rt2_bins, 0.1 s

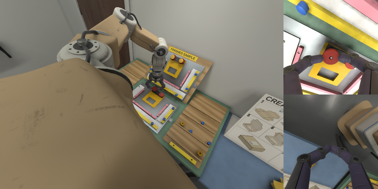R 289 -299 147, 0 0 -100, -76 65 0, 0, tips 0 -7 146, 0 6 146. L 333 494 45, 0 0 -100, 81 -58 0, 29, tips 0 23 130, 0 -22 130. Base. Head 66 52. Camera 47 70 634, 25 56 -79, 91 -41 0

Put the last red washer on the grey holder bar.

0 128 128 128 128 128 128 255 128 128 128 128 128 128 128 128 124 128 128 128 226 128 128 128 128 128 128 128 128 128 128 128
